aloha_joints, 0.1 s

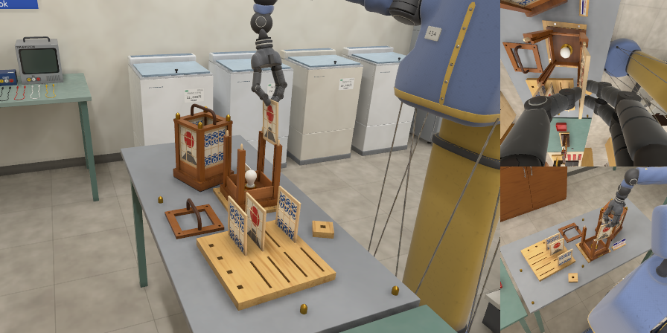R joints 116 67 -120 125 -67 15 -28, 585 -335 1189, -4 29 -96, -100 6 5, 0, tips 0 -13 176, 15 10 177, -15 9 178. Torso joints 916. Base. Camera 1362 958 1620, -43 -80 -42, -89 46 4
[2.018, 1.169, -2.093, 2.184, -1.161, 0.262, -0.489, 0.00, 0.000, -0.013, 0.176, 0.015, 0.010, 0.177, -0.015, 0.009, 0.178, 0.916, 0.000, 0.000, 0.000]

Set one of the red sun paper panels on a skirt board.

[2.001, 1.108, -2.097, 2.189, -1.177, 0.215, -0.440, 0.00, 0.000, -0.002, 0.172, 0.015, 0.002, 0.174, -0.015, -0.004, 0.172, 0.916, 0.000, 0.000, 0.000]
